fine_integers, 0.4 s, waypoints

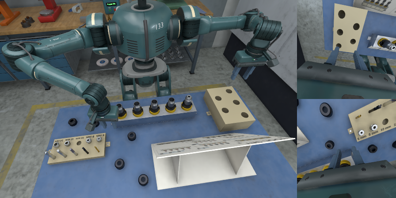R 409 -208 118, 0 0 -100, -17 -99 0, 34. L 316 397 237, 0 0 -100, -8 -100 0, 46. Base. Camera 760 -64 690, -64 6 -77, 13 99 -3
40939,-20815,11823,-31276,2679,-37,3411,31564,39725,23748,31386,-1216,-45,4570,0,0,0

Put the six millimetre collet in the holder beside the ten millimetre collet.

42479,-27471,6702,-31457,413,-61,3483,31550,39690,23726,31392,-1216,-52,4570,-17,-20,0
